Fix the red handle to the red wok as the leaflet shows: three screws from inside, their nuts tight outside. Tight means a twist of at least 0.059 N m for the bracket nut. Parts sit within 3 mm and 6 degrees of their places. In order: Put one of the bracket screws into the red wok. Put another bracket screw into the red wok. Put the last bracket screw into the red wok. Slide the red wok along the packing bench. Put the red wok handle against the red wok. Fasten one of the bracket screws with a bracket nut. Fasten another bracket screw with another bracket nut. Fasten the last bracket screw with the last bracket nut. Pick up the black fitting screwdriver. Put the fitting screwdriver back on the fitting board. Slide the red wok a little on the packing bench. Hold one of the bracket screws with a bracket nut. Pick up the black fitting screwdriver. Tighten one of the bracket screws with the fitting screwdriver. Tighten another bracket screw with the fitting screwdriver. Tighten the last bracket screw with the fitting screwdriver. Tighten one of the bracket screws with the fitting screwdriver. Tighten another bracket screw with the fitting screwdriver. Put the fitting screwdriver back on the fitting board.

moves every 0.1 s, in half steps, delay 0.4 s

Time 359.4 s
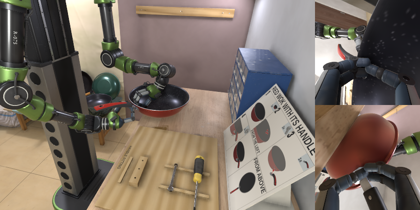C529 R471622469574460555433446551000t500492630i512502629m488507630e376572406 L474620469421540453525591534000t500504627i512497629m488497629e438577531

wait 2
L501500502500496500500
L501500502500494500500t500501500i500499500m500499500
R499498503 Lt500505500i500495500m500495500
Lt500507501i500493501m500493501
R501498502 Li500493501m500493501
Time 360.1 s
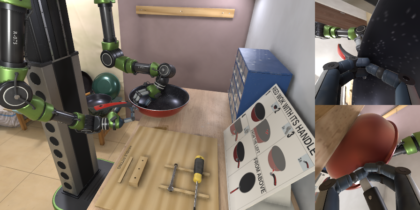C529 R471622469574460555433446551000t500492630i512502629m488508630e376572406 L474620469421540453525591534000t500505629i512496630m488496630e438577531

R501498502
Lt500502500i500498500m500498500
Rm500492496 L496500502
hold
hold
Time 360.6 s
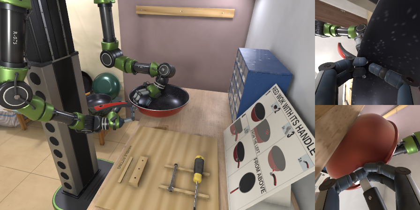C529 R471622469574460555433446551000t500492630i512502629m488508630e376572406 L474620469422540451524591535004t500511629i512490631m488490631e437577531

L498498501
hold
L497498499t500498499i500501499m500501499
L496498495t500496498i500503499m500503499
L494498496t500495500i500505500m500505500
hold
Lt500496501i500504500m500504500
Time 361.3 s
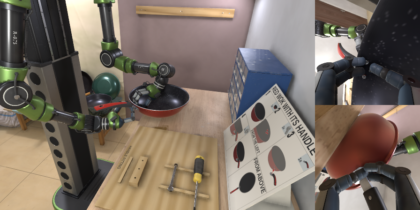C529 R471622469574460555433446551000t500492630i512502629m488508630e376572406 L474620469422540451524591535008t500513629i512488631m488488631e437577531

L497500499t500500501i500500501m500501500
Lt500497498i500502499m500502498
Lm500502499
Lt500497498
Lm500502500
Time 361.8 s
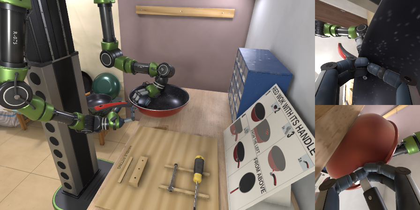C529 R471622469574460555433446551000t500492630i512502629m488508630e376572406 L473619469422540451524591535000t500508629i512493630m488493631e437577531

L498498501
Rt500509494m500493497
L498498501499500498500
L498498501493504495500
L498498501486508489500
L496498502473514482500
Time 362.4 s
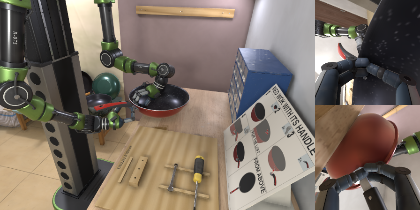C529 R471622469574460555433446551000t500492630i512502629m488508630e376572406 L473619468422539451524591535000t500507628i512494629m488496630e437577531

L496498502463520474500
L496498502451526464500
L496498502441530455500
L495498503431534449500
L495498503425536445500i500502500
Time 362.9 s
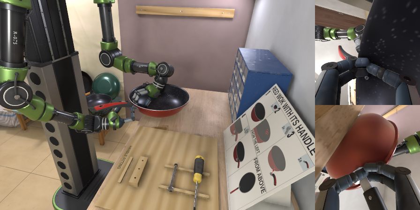C529 R471622469574460555433446551000t500492630i512502629m488508630e376572406 L473619468422540451532592525000t500507629i512494629m488496630e435577532

L495498504420536445500
L495498504418536444500
L495500504416536445500
L495500503417536447500
L495500503417538447500
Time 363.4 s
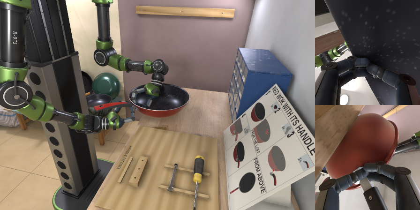C529 R471622469574460555433446551000t500492630i512502629m488508630e376572406 L473619469424543451559577475000t500507628i512494629m488496630e427577536

L495500504417540447500
L497502504416542450500
L497502504416542450500
L497502504417544451500
L497502504418546451500
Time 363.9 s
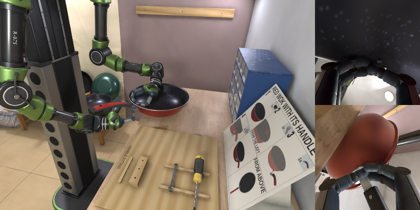C529 R471622469574460555433446551000t500493630i512502629m488508631e376572406 L472618470426541447565523428000t500507629i512494629m488496630e420576536

L496502502425544454500
L498502501434540459500
L498502501444534467500
L498500501456528473500
L498500501472518483500
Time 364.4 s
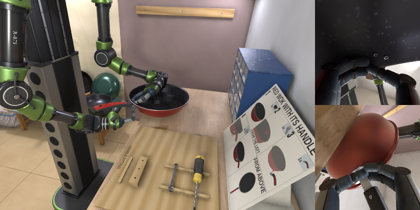C529 R471622469574460555433446551000t500493629i512502629m488509632e376572406 L472619470423537448536458417000t500507629i512494629m488496630e428577533

hold
hold
hold
L496500502500502500500
hold
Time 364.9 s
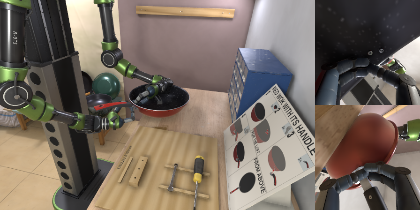C529 R471622469574460555433446551000t500494629i512502629m488509632e376572406 L472619471421537451509428432000t500507629i512494629m488496630e438577531

hold
Lt500497498i500501501
Rt500506496m500491495
Lt500499499
Lt500501500i500499500m500499500
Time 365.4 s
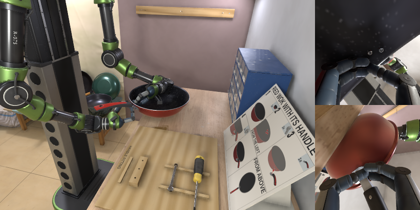C529 R471622469574460555433446551000t500494629i512502629m488509632e376572406 L472619471421537451508427433000t500507629i512494629m488496630e438577531

L497500499500498500500t500502500i500498500m500498500
L497498499t500504500i500496500m500496500
Rm500490494 L498498501512490507500t500505500i500495500m500495500
L501496502527482518500i500495501
L501496502552468535500t500502500i500496501
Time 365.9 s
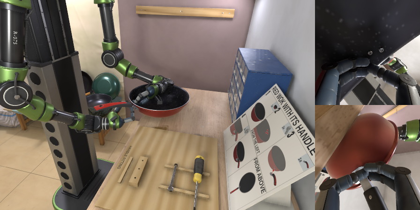C529 R471622469574460555433446551000t500494629i512502629m488509632e376572406 L472619471421537451508427432000t500507629i512495629m488496630e438577531

L501496502572456548500i500498501m500498500
L502494499587446556500i500499501m500498500
L501494497593442559500m500498500
L502496495598442561500t500501501m500498501
L502496495599444563500i500500501m500499501
